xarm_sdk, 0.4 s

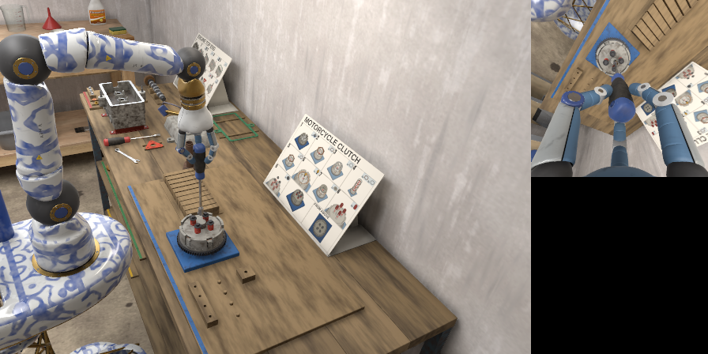R 413 -53 325, 9 2 -100, 99 6 9, 29, tips 0 -20 148, 20 13 150, -20 12 150. Base. Camera -36 -923 919, 51 66 -56, 82 -57 7
arm.set_servo_cartesian([413.2, -53.1, 325.4, 174.7, -0.6, 93.3])
arm.set_gripper_position(171)
arm.move_thumb(0.0, -20.0, 147.5)
arm.move_index(20.1, 13.0, 150.3)
arm.move_middle(-19.6, 11.9, 150.0)
base.move(0.0, 0.0, 0.0)

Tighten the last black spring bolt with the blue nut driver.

arm.set_servo_cartesian([405.6, -62.3, 325.7, 174.4, 0.3, 133.8])
arm.set_gripper_position(82)
arm.move_thumb(0.0, -15.1, 145.9)
arm.move_index(14.6, 9.5, 148.6)
arm.move_middle(-14.2, 8.2, 148.1)
base.move(-0.1, 0.0, 0.0)
